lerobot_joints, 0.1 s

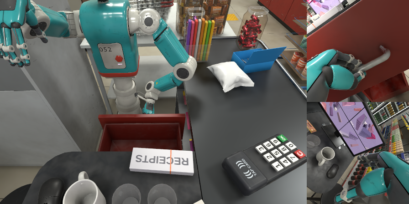R joints 119 4 -49 54 53 -112 38, 415 -34 1202, 0 0 -100, 100 0 0, 63, tips 10 -8 81, 14 69 82, 3 70 83, -8 70 80, -19 69 68. L joints 29 44 -119 100 -62 -76 155, 188 101 696, 37 -39 -84, -93 -16 -33, 0, tips 9 -29 80, 14 -38 82, 3 -35 81, -7 -35 79, -18 -43 72. Torso joints 340. Camera 700 192 1359, -69 -5 -72, -2 100 -4
{"right_j1.pos": 118.9, "right_j2.pos": 4.1, "right_j3.pos": -48.7, "right_j4.pos": 54.3, "right_j5.pos": 53.1, "right_j6.pos": -112.1, "right_j7.pos": 37.7, "right_grip.pos": 100, "right_thumb_x.pos": 9.8, "right_thumb_y.pos": -7.6, "right_thumb_z.pos": 81.3, "right_index_x.pos": 13.9, "right_index_y.pos": 69.4, "right_index_z.pos": 82.1, "right_middle_x.pos": 2.6, "right_middle_y.pos": 69.8, "right_middle_z.pos": 82.7, "right_ring_x.pos": -8.3, "right_ring_y.pos": 70.1, "right_ring_z.pos": 80.3, "right_little_x.pos": -18.6, "right_little_y.pos": 68.6, "right_little_z.pos": 67.6, "left_j1.pos": 29.4, "left_j2.pos": 44.2, "left_j3.pos": -119.1, "left_j4.pos": 100.1, "left_j5.pos": -62.0, "left_j6.pos": -75.7, "left_j7.pos": 155.3, "left_grip.pos": 0, "left_thumb_x.pos": 9.1, "left_thumb_y.pos": -28.6, "left_thumb_z.pos": 79.6, "left_index_x.pos": 13.5, "left_index_y.pos": -38.2, "left_index_z.pos": 82.1, "left_middle_x.pos": 2.9, "left_middle_y.pos": -34.8, "left_middle_z.pos": 81.3, "left_ring_x.pos": -7.5, "left_ring_y.pos": -34.7, "left_ring_z.pos": 79.1, "left_little_x.pos": -18.3, "left_little_y.pos": -42.6, "left_little_z.pos": 71.7, "t1.pos": 339.9}

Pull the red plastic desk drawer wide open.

{"right_j1.pos": 118.7, "right_j2.pos": 4.2, "right_j3.pos": -48.6, "right_j4.pos": 54.5, "right_j5.pos": 53.1, "right_j6.pos": -112.1, "right_j7.pos": 37.7, "right_grip.pos": 100, "right_thumb_x.pos": 9.8, "right_thumb_y.pos": -7.6, "right_thumb_z.pos": 81.3, "right_index_x.pos": 13.9, "right_index_y.pos": 69.4, "right_index_z.pos": 82.1, "right_middle_x.pos": 2.6, "right_middle_y.pos": 69.8, "right_middle_z.pos": 82.7, "right_ring_x.pos": -8.3, "right_ring_y.pos": 70.0, "right_ring_z.pos": 80.3, "right_little_x.pos": -18.6, "right_little_y.pos": 68.6, "right_little_z.pos": 67.6, "left_j1.pos": 22.7, "left_j2.pos": 45.0, "left_j3.pos": -118.2, "left_j4.pos": 101.2, "left_j5.pos": -67.0, "left_j6.pos": -79.5, "left_j7.pos": 154.2, "left_grip.pos": 0, "left_thumb_x.pos": 16.1, "left_thumb_y.pos": -54.6, "left_thumb_z.pos": 59.6, "left_index_x.pos": 12.5, "left_index_y.pos": -18.2, "left_index_z.pos": 72.1, "left_middle_x.pos": 2.9, "left_middle_y.pos": -28.8, "left_middle_z.pos": 78.3, "left_ring_x.pos": -7.5, "left_ring_y.pos": -33.7, "left_ring_z.pos": 79.1, "left_little_x.pos": -18.2, "left_little_y.pos": -40.5, "left_little_z.pos": 71.4, "t1.pos": 340.1}
